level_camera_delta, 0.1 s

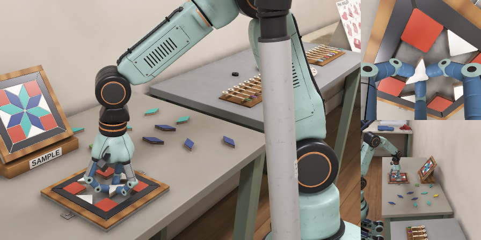R -125 579 895, -1 100 0, -80 -1 60, 18, tips 0 -18 132, 14 8 133, -15 8 133. Base. Camera 597, 2 40 91, 100 -5 0

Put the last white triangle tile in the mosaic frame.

R500506500500500501485t500505498i495496496m505497496
